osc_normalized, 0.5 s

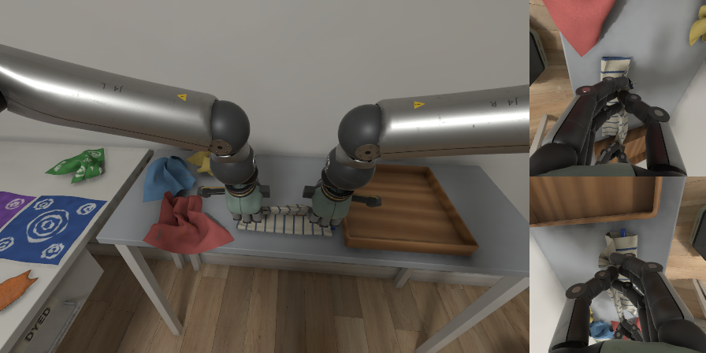R 564 -91 75, 38 4 -92, -92 3 -38, 0, tips 0 -8 144, 23 -2 144, 0 8 148, -23 -5 145. L 559 78 75, 38 -4 -93, 93 0 38, 0, tips 0 9 145, 23 5 144, 0 -7 148, -23 2 144. Base. Camera 139 7 551, 75 7 -65, 9 -100 0

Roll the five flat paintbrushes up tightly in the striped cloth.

[-0.088, 0.001, -0.082, 0.029, -0.152, -0.011, 1.00, 0.000, 0.000, 0.000, 0.000, 0.000, 0.000, 0.000, 0.000, 0.000, 0.000, 0.000, 0.000, -0.098, 0.006, -0.080, -0.018, -0.155, 0.009, 1.00, 0.000, 0.000, 0.000, 0.000, 0.000, 0.000, 0.000, 0.000, 0.000, 0.000, 0.000, 0.000, 0.000, 0.000, 0.000]
